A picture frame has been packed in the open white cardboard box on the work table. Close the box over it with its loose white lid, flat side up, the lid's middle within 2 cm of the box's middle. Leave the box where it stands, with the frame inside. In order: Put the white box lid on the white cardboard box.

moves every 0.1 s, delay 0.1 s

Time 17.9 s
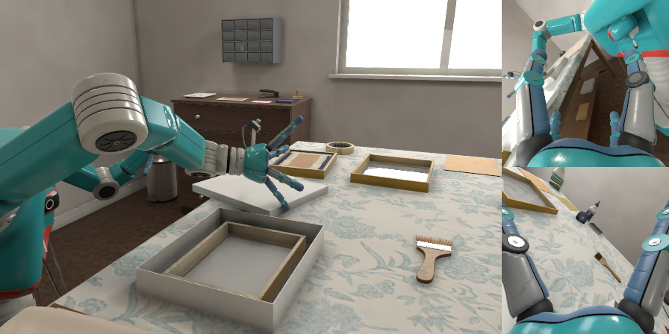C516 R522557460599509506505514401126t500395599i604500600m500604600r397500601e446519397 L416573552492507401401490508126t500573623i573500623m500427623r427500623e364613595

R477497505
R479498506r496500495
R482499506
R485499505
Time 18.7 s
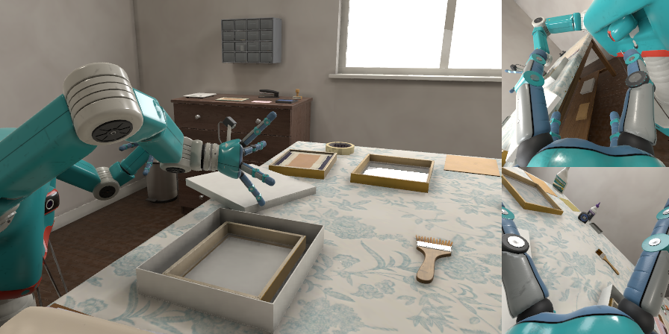C516 R511554463599509506505515401126t500395599i604500601m500604601r397500601e443516397 L416573552492507401401490508126t500573623i573500623m500427623r427500623e364613595

R492480507503500503500t500508509i486500513m500486513r513500512
R485486515506501506500t500501501i499500501m500499501r501500500
R479495521508501508500t500505503i501500499m500501499r501500500
R474500525510502510500t500502502r495500496
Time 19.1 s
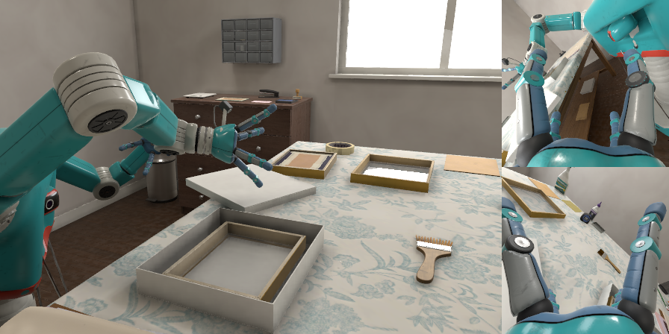C516 R505549469598517506502523403126t500401605i595500610m500595610r406500611e442512400 L416573552492507401401490508126t500573623i573500623m500427623r427500623e364613595

R472504526511502511500t500506506i492500506m500492506r507500505
R471506528512502511500t500501500i503500496m500503496r494500494
R471507528512502512500t500507504i499500499m500499499r500500499e499495522
R472507528512502512500i504500496m500504496r497500496
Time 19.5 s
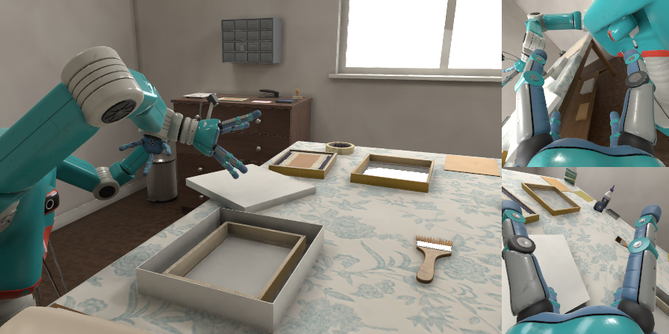C516 R493552481594532508494539408126t500406610i591500613m500591613r408500612e441510409 L416573552492507401401490508126t500573623i573500623m500427623r427500623e364613595

R471506528512502512500t500507505i502500497m500502497r499500498
R471507527512502512500t500507505r497500497
R471507526511501511500t500506504i503500496m500503496r497500496
R471507525511501510500t500506504i515500485m500515485r494500494
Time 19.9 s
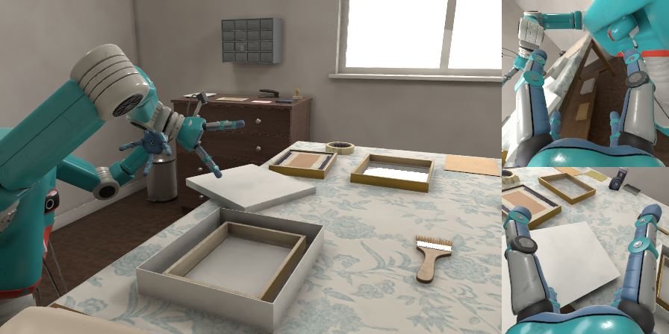C516 R480556493588547512484552416126t500415616i590500614m500590614r410500614e441510418 L416573552492507401401490508126t500573623i573500623m500427623r427500623e364613595

R471507521510501508500t500506504i514500487m500514487r486500487
R470509514507501506500t500509505i502500499m500502499r497500498
R470511506504501503500t500501501i504500496m500504496r490500490
R471512500503500501500t500507504i493500505m500493505r502500501e496497510
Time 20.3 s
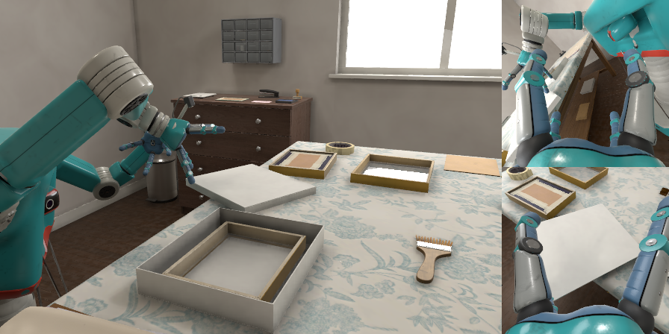C516 R468561499583553516477559423126t500422620i598500607m500598606r403500608e441511424 L416573552492507401401490508126t500573623i573500623m500427623r427500623e364613595

R474510496502500499500t500508503i491500506m500491506r507500504
R478508496t500509503i489500507m500489507r510500507
R485505497500500499500i489500508m500489508r511500507
R493502498i489500507m500489507r510500507
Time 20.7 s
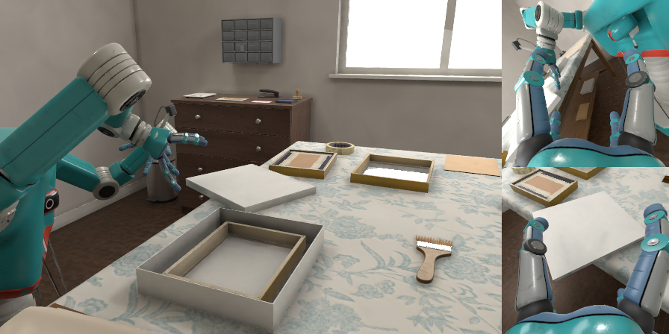C516 R459565498584552517478561424126t500431623i588500613m500588613r411500613e440509427 L416573552492507401401490508126t500573623i573500623m500427623r427500623e364613595

R497500499t500499500i487500508m500487508r510500506
Rt500499500i487500507m500487507r513500508
Rt500501500i489500505m500489505r513500506
Rt500501500i495500502m500495502r506500503
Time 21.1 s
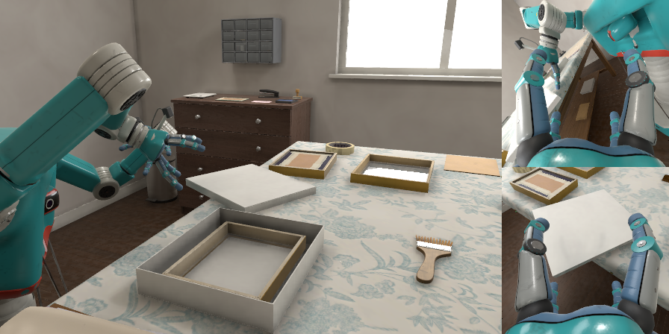C516 R458566498584552517478561424126t500431623i574500622m500574622r425500621e439509428 L416573552492507401401490508126t500573623i573500623m500427623r427500623e364613595

Rt500505502i485500505m500485505r515500505
Rt500517504i468500506m500468506r531500506
Rt500495499i499500500m500499500r502500500
Rt500497498i506500498m500506498r495500498
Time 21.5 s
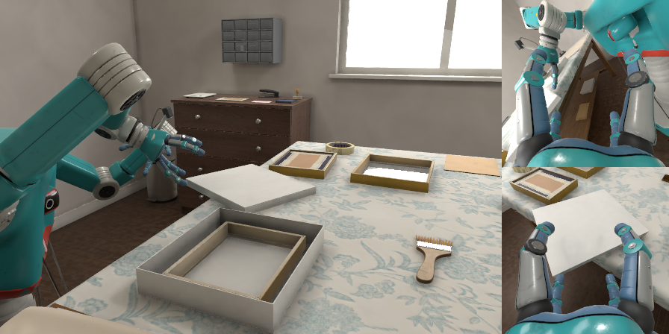C516 R458566498584552517478561424100t500440626i554500627m500554627r445500627e439509428 L416573552492507401401490508126t500573623i573500623m500427623r427500623e364613595

R499504500500500499500t500500499i500500499m500500499r500500499
R498509500500500498500t500500498i504500497m500504497r496500497
R497514500500500497500t500501499i501500498m500501498r499500498
R496516500500500496500t500507500i495500500m500495500r506500500
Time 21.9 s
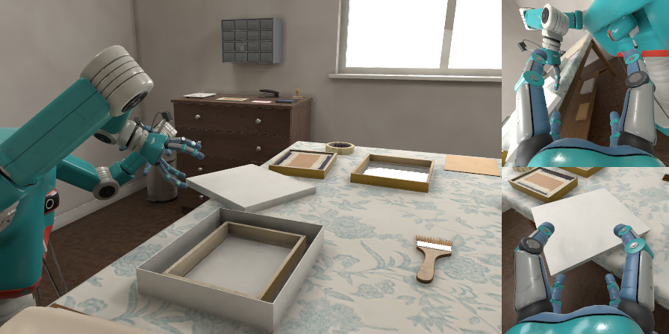C516 R458569498585550517480562424113t500435624i562500624m500562624r438500624e440511430 L416573552492507401401490508126t500573623i573500623m500427623r427500623e364613595

R496519500500500496500t500504500i500500499m500500499r500500499
R496519500501500496500t500506501i494500501m500494501r506500501
R497518500501500497500t500513500i482500500m500482500r518500500
R498517500500501497500t500502499i498500499m500498499r502500499
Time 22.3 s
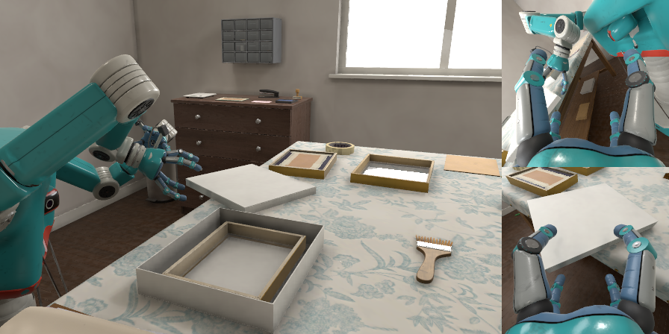C516 R457578498588545518483563424097t500445624i555500625m500555625r445500625e441515436 L416573552492507401401490508126t500573623i573500623m500427623r427500623e364613595

R501514500500501497500t500499499i500500499m500500499r500500499
R505509501t500498499i501500499m500501499r499500499
R508505501i498500499m500498499
R511502501t500505499r504500499
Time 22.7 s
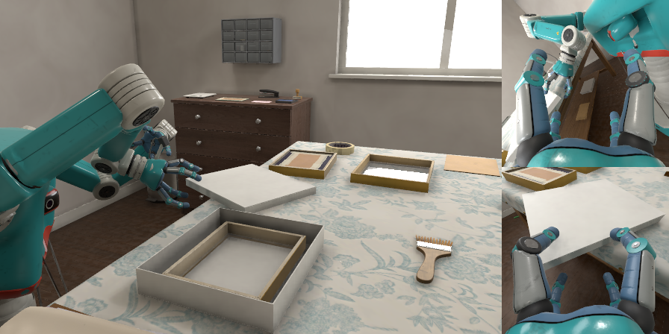C516 R459583499589543517484564425093t500446623i552500624m500552624r448500623e443519439 L416573552492507401401490508126t500573623i573500623m500427623r427500623e364613595

R512499502t500506500i496500500m500496500r504500500
R512499502t500509500i495500500m500495500r505500500
R512500502t500503500m500495500r505500500
R513500502t500505500i495500500m500495500r505500500
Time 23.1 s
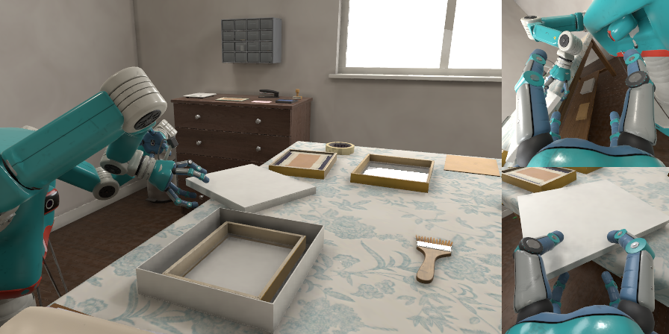C516 R464583500589543517484564425080t500454623i547500623m500547623r453500623e444520438 L416573552492507401401490508126t500573623i573500623m500427623r427500623e364613595

R512499502t500507500i495500500m500495500r505500500
R510498502t500510500i491500500m500495500r505500500
R507498501t500505500i495500500m500495500r505500500
R506498501t500505500i495500500m500492500r508500500
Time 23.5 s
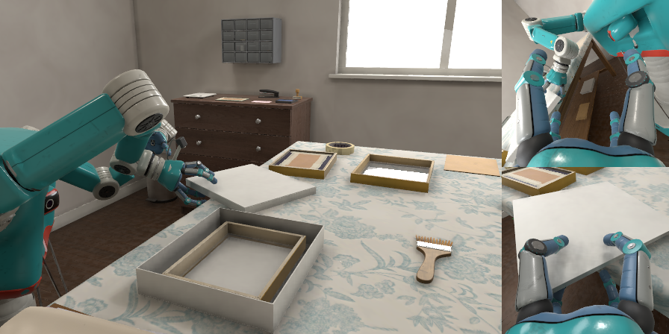C516 R469583501589543517484564425067t500462623i540500623m500542623r459500623e445521436 L416573552492507401401490508126t500573623i573500623m500427623r427500623e364613595

R505497501500500499500t500505500i495500500m500495500r505500500
R504497501t500505500i495500500m500492500r508500500
R502497500500500499500t500505500i495500500r505500500
R501497499501500499500t500505500i491500500m500495500r509500500
